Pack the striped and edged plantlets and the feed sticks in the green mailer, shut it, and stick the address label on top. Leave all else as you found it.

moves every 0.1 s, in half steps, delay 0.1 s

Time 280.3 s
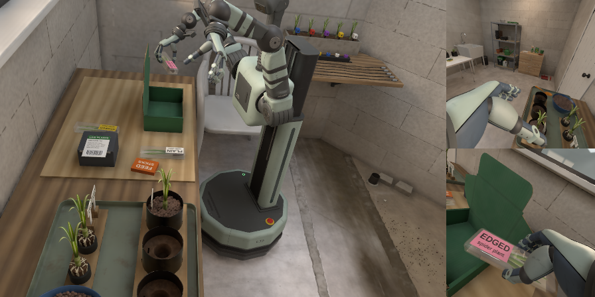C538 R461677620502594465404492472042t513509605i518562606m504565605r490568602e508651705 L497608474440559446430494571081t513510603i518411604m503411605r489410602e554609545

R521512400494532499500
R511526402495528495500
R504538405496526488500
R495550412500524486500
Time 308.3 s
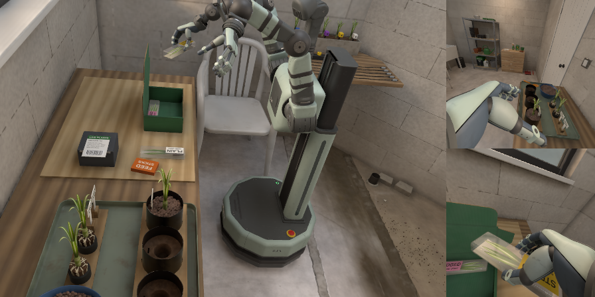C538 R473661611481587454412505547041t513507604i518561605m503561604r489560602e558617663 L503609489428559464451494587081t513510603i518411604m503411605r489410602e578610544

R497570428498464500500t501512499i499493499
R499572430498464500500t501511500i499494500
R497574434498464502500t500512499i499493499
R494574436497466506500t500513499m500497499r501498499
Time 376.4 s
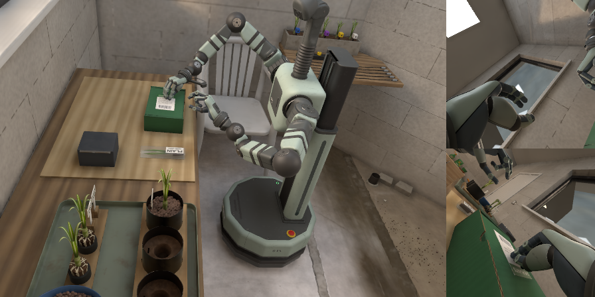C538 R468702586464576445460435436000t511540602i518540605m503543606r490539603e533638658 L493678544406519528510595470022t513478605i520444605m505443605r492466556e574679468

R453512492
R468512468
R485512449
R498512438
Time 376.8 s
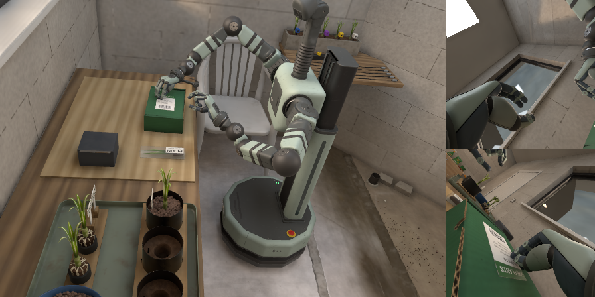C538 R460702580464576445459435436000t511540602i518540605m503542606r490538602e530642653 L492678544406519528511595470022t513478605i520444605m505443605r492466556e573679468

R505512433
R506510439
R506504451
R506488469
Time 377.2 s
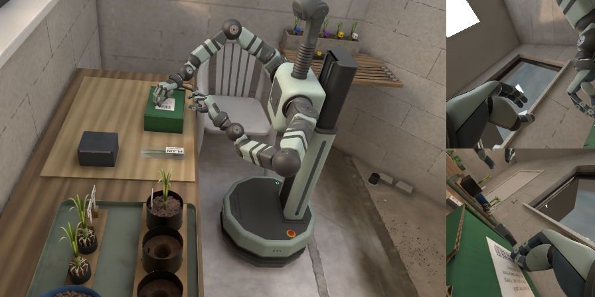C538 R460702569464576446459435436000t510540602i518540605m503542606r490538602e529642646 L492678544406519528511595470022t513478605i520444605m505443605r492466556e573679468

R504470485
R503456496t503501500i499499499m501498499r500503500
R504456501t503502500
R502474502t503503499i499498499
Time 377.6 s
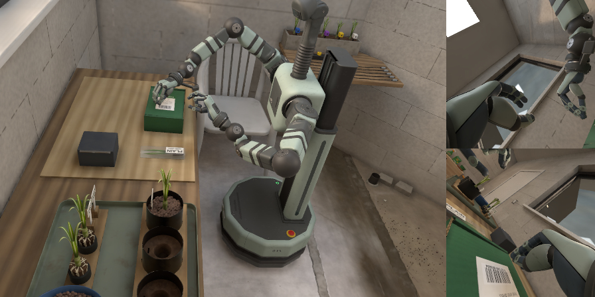C538 R461695565465577446459436436000t510538603i518540605m503542606r490540602e532637644 L492678544406519528511595470022t513478605i520444605m505443605r492466556e574679468

R500492502t503506498i499496499m500497498
Rt503507498r500500499
Rt504509497i499494498m500496498
Rt503501500i500497499m501498499r500501500
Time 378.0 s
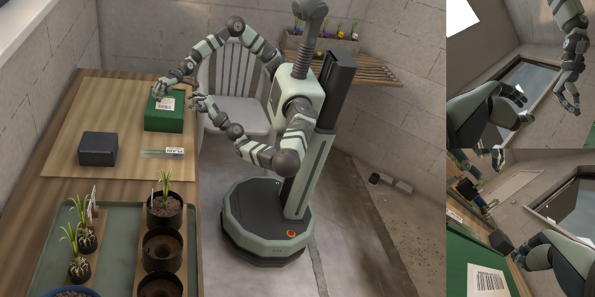C538 R460694565465577446459436436000t510540603i517540605m503542606r490541601e532637644 L492678544406519528511595470022t513478605i520444605m505443605r492466556e574679468

Rt502498500i501499500m500499499
R503498504t502497500i501500500
R503500506
Rt501500500
Rt501500500
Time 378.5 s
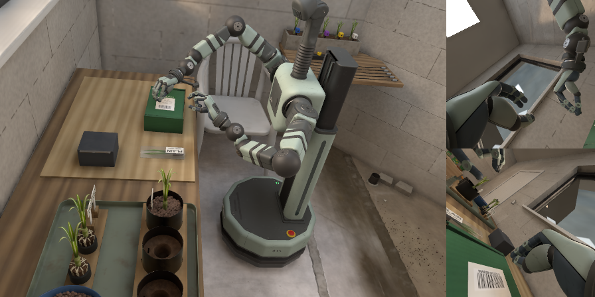C538 R460694566465577446459436436000t510537603i518540605m503542605r490542602e532637644 L492678544406519528511595470022t513478605i520444605m505443605r492466556e574679468

R502498502
hold
R503496504t501496500i501504501m500502500r499503501 Lt500504500i500496500m500496500
R507490509t500483502i502516503m500515502r499514502 Lt500507500i500493500m500493500
R512484517t500470502i502532503m500525502r499529501 Lt500510500i500490500m500490500
R517476522t501468501i502533501m500529500r500530499 Lt500511500i500489500m500489500
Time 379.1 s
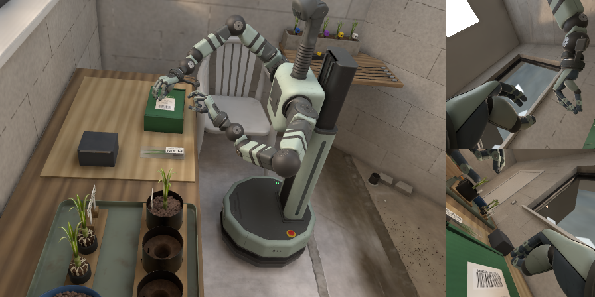C538 R462692567465577446459436436017t511524604i520552608m502555607r489555604e534635645 L492678544406519528511595470034t512484605i520437605m505437605r492466556e574679468

R520470528i500523499m501518499 Lt500512500i500489500m500489500
R520468532t501489499i498513497m501512498 Lt500510500i500491500m500491500
R520468532
R522468531t501499500i499505497m500503499 Li500497500
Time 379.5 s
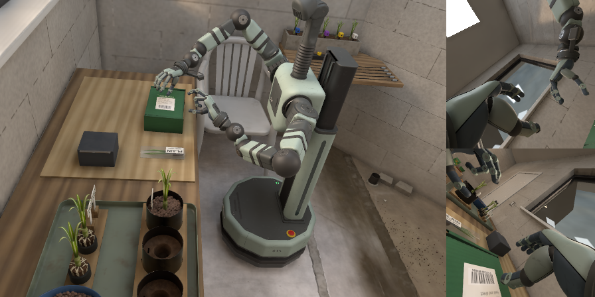C538 R465686573465576446459435436058t511503604i519573608m503574606r489575602e537631649 L492678544406519528511595470056t512495605i520426605m505426605r492466556e574679468

R522468531i499502498
R522468531t501501501r500501500
R520470532
R518474528
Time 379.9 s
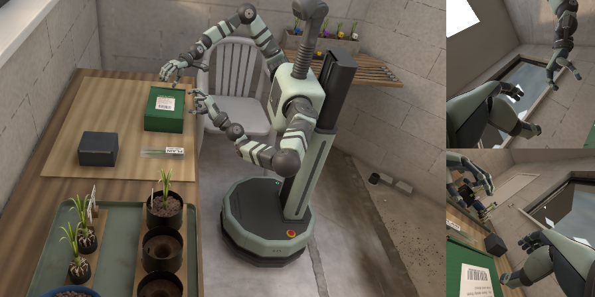C538 R469680579465577446458436436061t512502604i518576605m503576605r489576602e544626655 L492678544406519528511595470060t512497605i520424605m505425605r492466556e574679468

R513480519
R507490509
hold
hold
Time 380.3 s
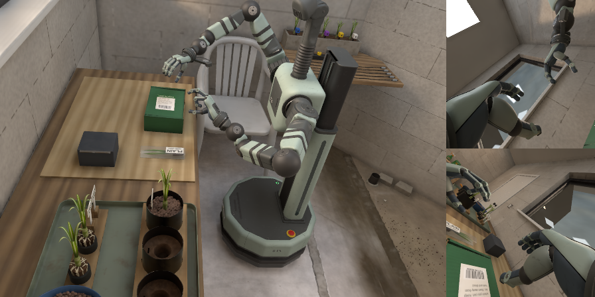C538 R471676583465577446458436436060t513503605i518576605m503576605r489576602e547623658 L492678544406519528511595470060t512497605i520424605m505425605r492466556e574679468

hold
hold
hold
L504498503
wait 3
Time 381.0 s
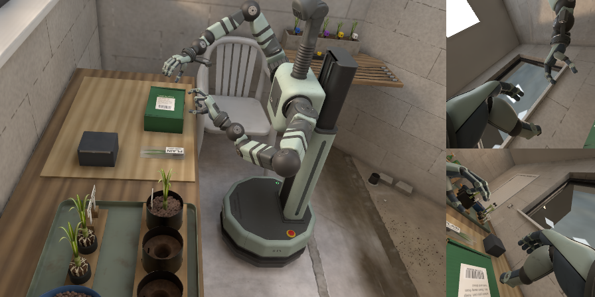C538 R471676583465577446458436436060t513503605i518576605m503576605r489576602e547623658 L492678544406519528511595470060t512497605i520424605m505425605r492466556e574679468

hold
hold
hold
hold
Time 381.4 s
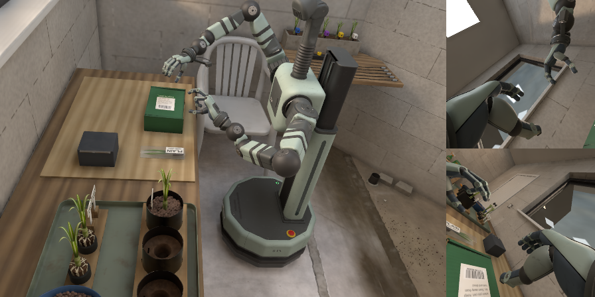C538 R471676583465577446458436436060t513503605i518576605m503576605r489576602e547623658 L492678544406519528511595470060t512497605i520424605m505425605r492466556e574679468

hold
hold
hold
hold
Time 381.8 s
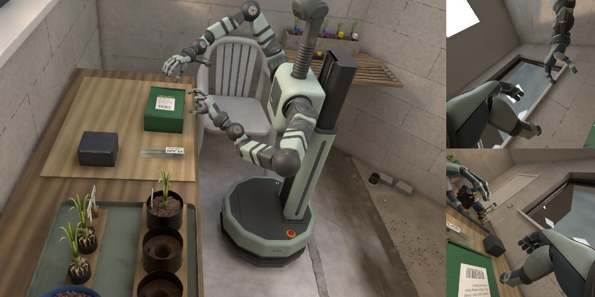C538 R471676583465577446458436436060t513503605i518576605m503576605r489576602e547623658 L492678544406519528511595470060t512497605i520424605m505425605r492466556e574679468

done
